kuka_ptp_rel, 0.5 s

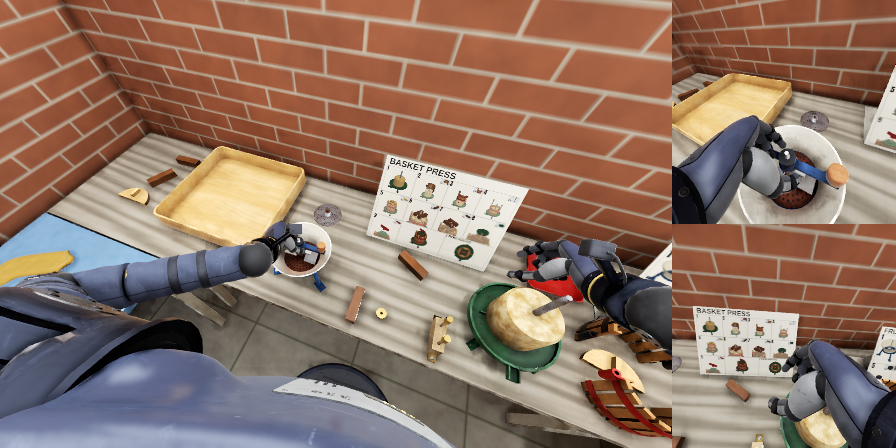R joints 1 79 -20 134 35 -49 94, 449 -269 1099, 18 47 -87, 93 -37 0, 27, tips 15 18 125, 15 76 125, 6 44 74, -10 40 66, -21 39 60. L joints 8 55 -50 120 -5 -62 120, 449 238 937, 31 -37 -87, -76 -65 0, 27, tips 15 -18 124, 15 -75 125, 6 -44 74, -10 -40 66, -21 -39 60. Torso joints 868. Base. Head 17 55. Camera 119 21 1568, 55 17 -82, 29 -96 0

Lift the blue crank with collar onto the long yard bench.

R: PTP_REL {A1 -0.11, A2 0.06, A3 0.03, A4 0.03, A5 -0.10, A6 0.07, A7 0.10}
R: GRIP(27.2)
L: PTP_REL {A1 -0.26, A2 -0.74, A3 -0.15, A4 -1.07, A5 -0.83, A6 0.24, A7 0.50}
L: GRIP(20.8)
L: SET_thumb({thumb_x 0.7, thumb_y -6.3, thumb_z 0.4})
L: SET_index({index_x 0.2, index_y 4.1, index_z 1.0})
